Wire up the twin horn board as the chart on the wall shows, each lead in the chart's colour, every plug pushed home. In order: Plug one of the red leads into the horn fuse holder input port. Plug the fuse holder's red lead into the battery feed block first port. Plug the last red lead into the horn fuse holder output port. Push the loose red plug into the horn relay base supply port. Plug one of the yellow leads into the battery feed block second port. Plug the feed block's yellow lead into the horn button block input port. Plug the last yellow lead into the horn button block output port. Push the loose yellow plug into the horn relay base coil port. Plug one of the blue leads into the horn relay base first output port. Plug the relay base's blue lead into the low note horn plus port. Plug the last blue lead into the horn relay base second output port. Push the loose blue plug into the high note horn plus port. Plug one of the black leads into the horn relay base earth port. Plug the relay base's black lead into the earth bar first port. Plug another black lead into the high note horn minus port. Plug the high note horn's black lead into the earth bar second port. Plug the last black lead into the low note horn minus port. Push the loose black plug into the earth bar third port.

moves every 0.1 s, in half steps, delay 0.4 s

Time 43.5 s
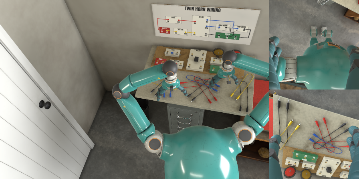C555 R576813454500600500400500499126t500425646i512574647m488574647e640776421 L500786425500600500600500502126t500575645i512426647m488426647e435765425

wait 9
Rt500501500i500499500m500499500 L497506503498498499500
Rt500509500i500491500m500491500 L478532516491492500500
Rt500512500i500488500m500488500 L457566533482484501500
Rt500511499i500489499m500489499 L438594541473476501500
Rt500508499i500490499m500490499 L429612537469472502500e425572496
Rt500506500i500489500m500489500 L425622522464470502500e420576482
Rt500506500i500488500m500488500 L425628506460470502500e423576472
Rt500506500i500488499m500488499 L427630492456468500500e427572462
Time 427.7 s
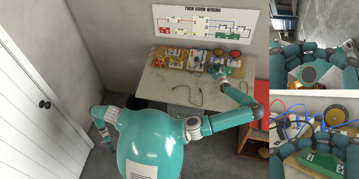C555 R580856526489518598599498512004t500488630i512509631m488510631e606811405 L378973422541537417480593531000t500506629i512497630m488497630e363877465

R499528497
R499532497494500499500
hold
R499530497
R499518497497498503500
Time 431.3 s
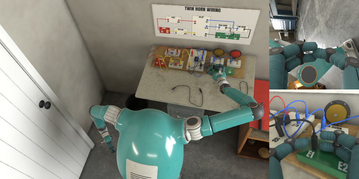C555 R580858526488518598599498512019t500482629i512518631m488517630e606812405 L378973422541537417480593531000t500506629i512497630m488497630e363877465

R491472446484488506500
R486478443475482513500
R476484446464476517500
R470488445458476521500
R463492445455480522500
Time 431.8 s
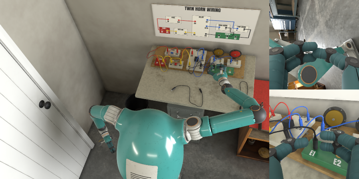C555 R579850518485522597599500515019t500482629i512518631m488517630e605806393 L378973422541537417480593531000t500506629i512497630m488497630e363877465

R457496444453486523500
R449498447451488522500
R440500452449494521500
R432504455447500521500
R425508463445506520500
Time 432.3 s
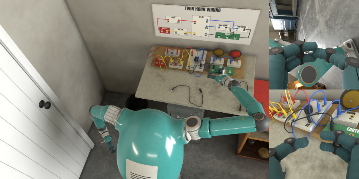C555 R571847502462548579592525529019t500482629i512518631m488517630e604802383 L378973422541537417480593531000t500506629i512497630m488497630e363877465

R417512470446514518500
R409514479446522513500
R405516489447528507500
R404518499448532499500
R403520507450538493500e472482628
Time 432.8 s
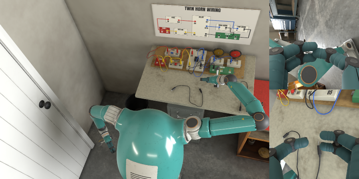C555 R553849489450570551584553510019t500482629i512518631m488517630e604801390 L378973422541537417480593531000t500506629i512497630m488497630e363877465

R410520515455540487500
R418520518461540480500
R428522521465542476500
R433520523468542473500
R442520523473538471500e407472603
